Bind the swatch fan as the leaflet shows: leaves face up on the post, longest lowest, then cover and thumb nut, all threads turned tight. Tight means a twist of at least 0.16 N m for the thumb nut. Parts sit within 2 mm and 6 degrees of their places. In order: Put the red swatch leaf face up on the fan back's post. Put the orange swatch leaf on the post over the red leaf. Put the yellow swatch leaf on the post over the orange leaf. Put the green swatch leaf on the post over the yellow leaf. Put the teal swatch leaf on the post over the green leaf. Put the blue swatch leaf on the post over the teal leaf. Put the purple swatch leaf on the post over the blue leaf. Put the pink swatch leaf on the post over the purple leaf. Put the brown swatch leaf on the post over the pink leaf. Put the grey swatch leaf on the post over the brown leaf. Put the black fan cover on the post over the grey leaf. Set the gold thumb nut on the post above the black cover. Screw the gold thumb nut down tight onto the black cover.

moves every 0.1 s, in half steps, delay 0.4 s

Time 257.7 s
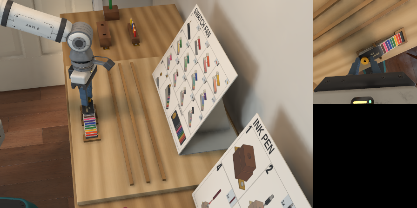C538 R444739558500600500481500402025e355653557

R500500500500500500504
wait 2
R500500500500544500500
R500500500500586500500
R500500500500606500500
R500500500500608500500
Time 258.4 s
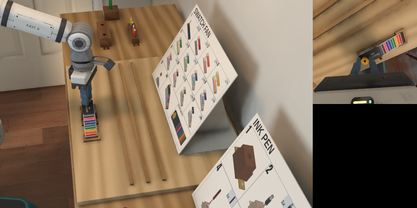C538 R444739558500600500480500402024e355654556

R500500500500610500500
R500500500500608500500
R500500500500608500500
R500500500500608500500
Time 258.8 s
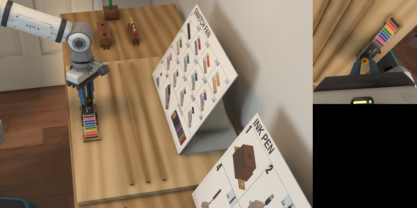C538 R444739558500600500429500430024e355654556

R500500500500608500500
R500500500500608500500
R500500500500610500500
R500500500500610500500
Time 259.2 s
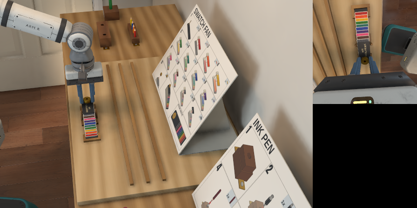C538 R444739558500600500400500500024e355654556

R500500500500608500500
R500498500500608500500
R500498500500608500500
R500498500500608500500
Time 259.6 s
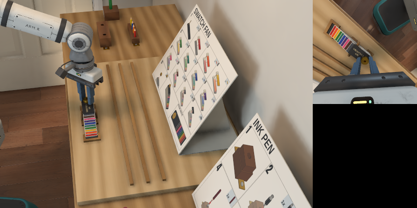C538 R444739558500600500430500571024e355653556

R500500500500608500500
R500500500500610500500
R500500500500610500500
R500498500500608500500
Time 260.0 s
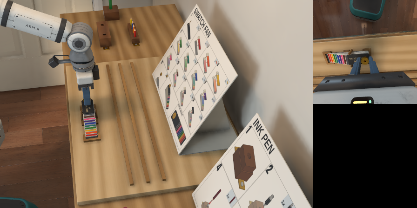C538 R444739558500600500500500600024e355653556

R500498500500608500500
R500498500500608500500
R499500498500608500500
R499500498500608500500
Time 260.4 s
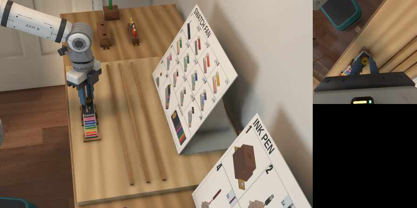C538 R444739558500600500564500577024e355653556

R498498501500608500500
R500498500500610500500
R500498500500610500500
R500500500500608500500
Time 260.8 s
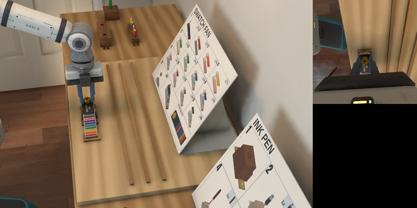C538 R444739558500600500599500511024e355654556

R500500500500608500500
R500500500500602500510
R500498500500566500507
R498498501500526500500
